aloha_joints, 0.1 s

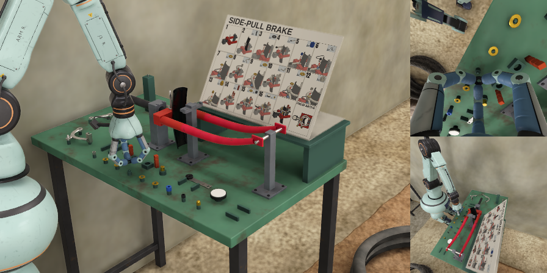R joints 32 18 137 14 18 -33, 253 -175 39, 0 -1 -100, 98 -20 0, 13, tips 0 -14 133, 13 7 133, -13 7 133. Torso joints 245. Base. Camera -912 -1121 826, 78 46 -43, 50 -87 -3
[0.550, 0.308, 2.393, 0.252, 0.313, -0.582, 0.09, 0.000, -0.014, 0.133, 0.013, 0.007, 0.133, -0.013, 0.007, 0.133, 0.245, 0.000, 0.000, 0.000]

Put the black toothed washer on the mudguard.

[0.545, 0.188, 2.338, 0.164, 0.482, -0.539, 0.00, 0.000, -0.009, 0.129, 0.004, 0.002, 0.126, -0.004, 0.003, 0.127, 0.245, 0.000, 0.000, 0.000]
